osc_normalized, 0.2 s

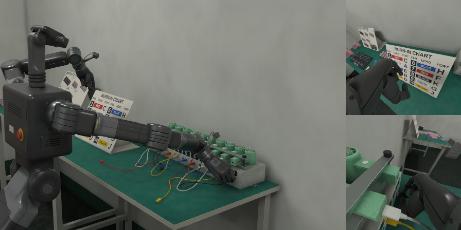R 680 -380 27, 48 -4 -88, -6 -100 1, 4, tips 16 33 107, 18 59 109, 7 46 63, -10 43 56, -22 42 51. L 472 427 321, 15 -26 -96, -65 -75 10, 13, tips 17 -27 107, 17 -67 108, 7 -43 74, -10 -40 66, -22 -40 59. Base. Camera -642 -1622 776, 61 75 -25, 78 -63 1

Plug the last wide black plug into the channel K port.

[0.005, 0.002, 0.001, -0.001, 0.002, -0.007, 1.00, 0.000, 0.000, 0.000, 0.000, 0.000, 0.000, 0.000, 0.000, 0.000, 0.000, 0.000, 0.000, 0.000, 0.000, 0.000, -0.002, 0.000, 0.001, 0.000, 0.000, 0.000, 0.72, 0.000, 0.000, 0.000, 0.000, 0.000, 0.000, 0.000, 0.000, 0.000, 0.000, 0.000, 0.000, 0.000, 0.000, 0.000, 0.000, 0.000, 0.000]
